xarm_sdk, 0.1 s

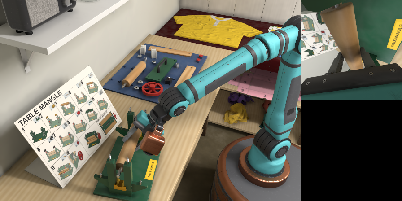R 614 487 131, 56 40 -72, -76 -9 -64, 47. Base. Camera 299 1205 934, 25 -75 -61, -94 -33 1
arm.set_servo_cartesian([614.4, 486.7, 131.2, -138.3, 14.7, -70.7])
arm.set_gripper_position(362)
base.move(0.0, 0.0, 0.0)

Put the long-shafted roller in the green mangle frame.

arm.set_servo_cartesian([613.5, 486.9, 102.5, -138.3, 14.7, -70.7])
arm.set_gripper_position(275)
base.move(-0.1, -0.1, 0.0)
